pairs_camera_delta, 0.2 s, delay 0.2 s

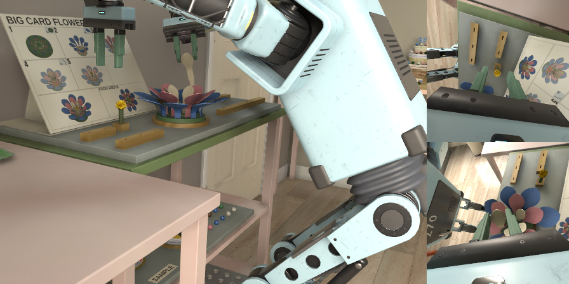R -71 -230 1228, 10 88 -46, -99 14 7, 33. L -237 -184 1050, -5 97 25, -89 -16 43, 42. Base. Camera 1085, 5 -97 -25

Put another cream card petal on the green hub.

R: position x=-5 y=+29 z=-17 rotation rx=-3.9 ry=-11.1 rz=+7.8 grip=-3 | L: position x=+0 y=+0 z=+0 | base forward=+0 left=+0 turn_left=+0.0
